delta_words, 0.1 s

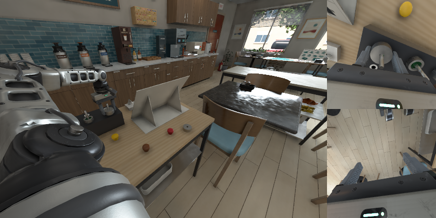R 373 34 -97, 0 100 0, -67 0 74, 110. L -327 358 547, 0 100 -1, -64 -1 -77, 55. Base. Head 48 32. Camera 479, 0 54 84, 100 0 0

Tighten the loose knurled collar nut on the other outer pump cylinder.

L right 0 cw 7 close 10 E499500
